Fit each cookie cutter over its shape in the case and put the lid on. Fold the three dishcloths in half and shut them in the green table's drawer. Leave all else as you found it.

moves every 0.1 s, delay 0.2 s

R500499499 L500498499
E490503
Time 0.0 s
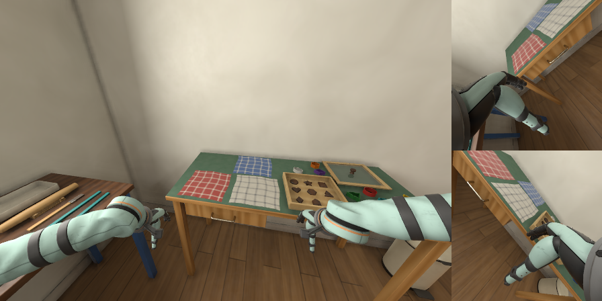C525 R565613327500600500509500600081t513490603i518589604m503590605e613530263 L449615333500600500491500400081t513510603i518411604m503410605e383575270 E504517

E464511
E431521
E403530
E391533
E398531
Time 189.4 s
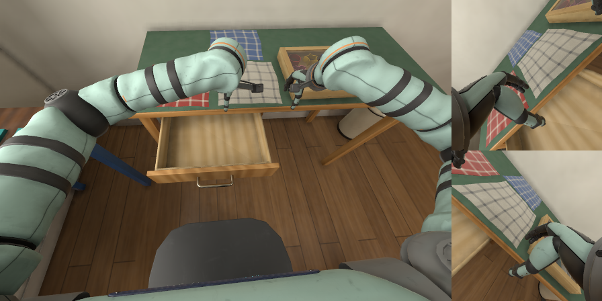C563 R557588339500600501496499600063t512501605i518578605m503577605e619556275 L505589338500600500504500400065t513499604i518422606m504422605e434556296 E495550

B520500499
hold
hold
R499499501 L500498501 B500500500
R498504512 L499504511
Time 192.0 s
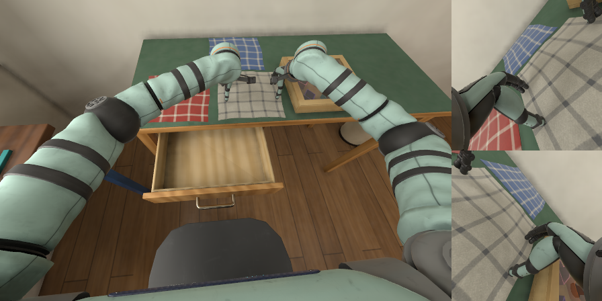C563 R554605366500600501494499600063t512501605i518578605m503577605e602568285 L506605364500600501506501400065t513499604i518422606m504422605e448560294 E495550

R500501500 L499501500500500499500
R499501500 L499501500
R499500500 L499501500
R499499500
hold
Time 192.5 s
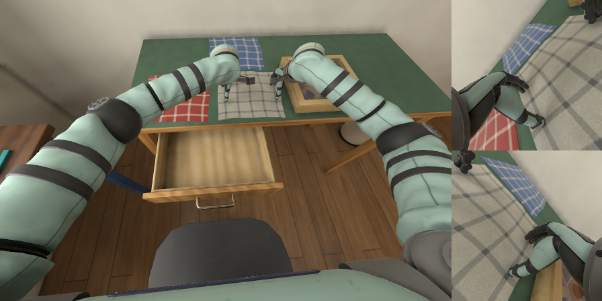C563 R554606367500600500494500600063t512501605i518578605m503577605e602569285 L506607365500600500506500400065t513499604i518422606m504422605e449561293 E495550

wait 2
R499500499 L499499499
R499502499 L499501499
R499502498 L499501498
R499501498 L499501498
R500502499 L499501498
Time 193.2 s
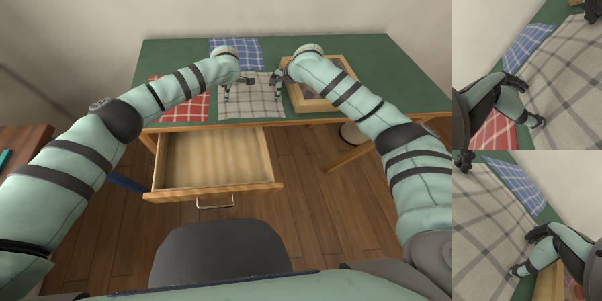C563 R554608367500600500494500600063t512501605i518578605m503577605e601569285 L506607365500600500506500400065t513499604i518422606m504422605e449561293 E495550

R500502499499500500500t501502500i500498500m500497500 Lt500497500i500502500m500503500
Rt501509500i500493500m500496500 L499501499499500500500t500495500m500502500
Rt501520499i500486500m500492500 Lt501484500i500509500m500506500
Rt502527497i499482499m500489500 L499502499t501474498i500516500m500511500
Rt502525497i500484499m500489500 Lt502472496i500518499m500513500
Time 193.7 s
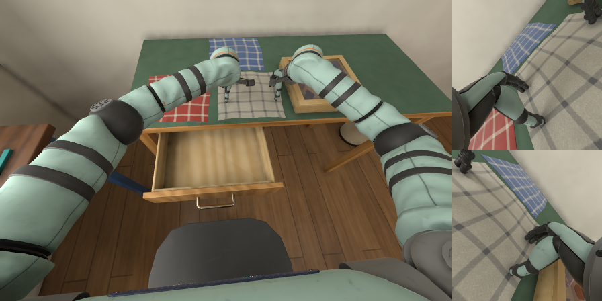C563 R554608368500600500494500600056t512506605i518573605m503576605e601569285 L506608366500600500506500400058t513494604i518425606m504421605e449561294 E495550

Rt501516497i500487498m500490499 Lt501479496m500512499
Rt500505499m500492500 L499501499t500491498i499511498m500509499
Rt499496501i500495500m500496500 Lt499504501i499506499m500504500
Rt499486503i500502501m500503501 Lt499515503i500499500m500498501
Rt499481502i500508501m500506501 Lt499521503i500494500m500494501
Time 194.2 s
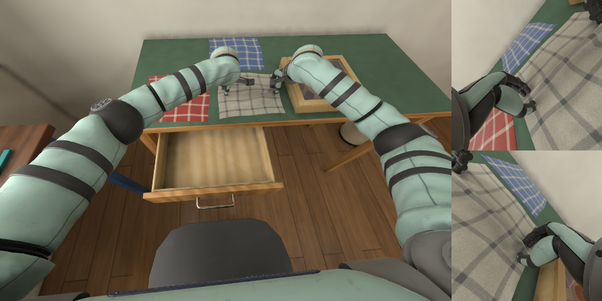C563 R554608368500600501494499600022t514529602i518562604m503564604e601569285 L506608366500600501506501400021t514469601i518436605m504436604e449561293 E495550

Rt500484501i500508500m500506500 Lt499517502i500494501m500494501
Rt500486500i500508500m500506500 L499501499t500512500i500494500m500494500
Rt500488500i500508500 Lt500510500
Rt500489500i500507500m500504501 Lt500508500i501496500m500495501
Ri500508500m500504501 Lt500506500
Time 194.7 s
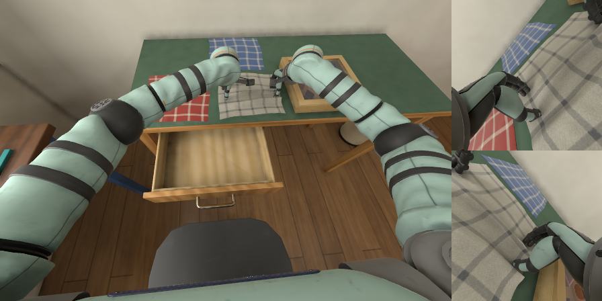C563 R554608368500600500494500600044t513512604i518567605m503569605e601569286 L506608366500600500506500400046t513489604i517431605m504431605e450561294 E495550

Li501496500
Rt500502500i500501500m500500501 L499502500t500498500i500501500m500501501
R499502500t500508500i500496500m500499500 Lt500488500i499507500m500503500
Rt501520499i500488499m500495500 Lt501476497i499515498m500507499
Rt502530495i500480497m500491499 Lt502468493i499521496m500510498
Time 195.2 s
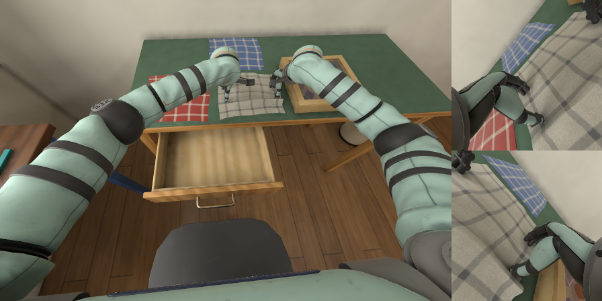C563 R554608368500600500494500600053t513504604i518571605m503569605e601570286 L506608366500600500506500400052t513494604i518429605m504431605e450561294 E495550

R500503499t502532493i500479496m501489498 Lt503470492i500519496m500512498
Rt502525493i500485497m501488498 Lt502484496i500511498m500510499
Rt500507498i500494499m500489499 Lt500500501i500504500
Rt499496502i500500501m500491500 Lt499507503i500500501m500503501
Rt499494503i500501501m500494501 Lt499507503m500502501
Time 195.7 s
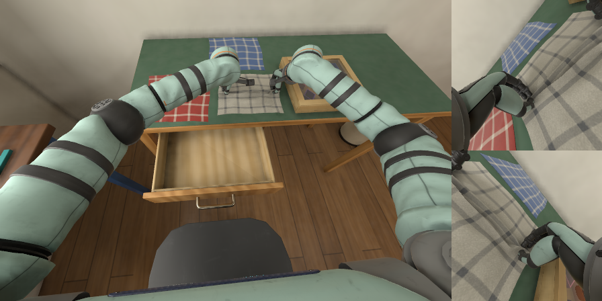C563 R554608368500600500494500600006t514536599i518549602m504560603e601569285 L506608365500600500506500400004t515463599i517450603m504444603e450561293 E495550

R500501498t499492503i500504502m500498501 Lt499508503i500497501m500499501
Rt499488503i500509502m500502501 Lt499512503i500492502m500496501
Rt499485503i500512502m500505501 Lt499514502i500489502m500493501
Ri500511501m500505501 Lt499513501i501490501m500493501
Rt500489501i500510501m500505501 Lt499512501i501490501m500493501
